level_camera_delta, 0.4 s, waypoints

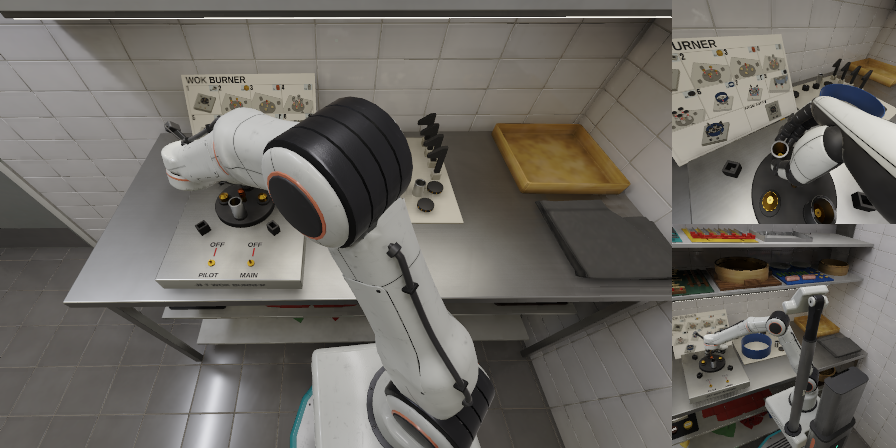R -262 583 618, -32 87 38, 77 0 64, 28, tips 21 41 177, 33 90 178, 9 90 178, -15 61 80, -31 60 72. Base. Camera 711, 0 80 61, 100 0 0

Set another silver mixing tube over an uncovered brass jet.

R500497501500500500503t500498500i500501500m500502500r500500500l501500500 B500500500
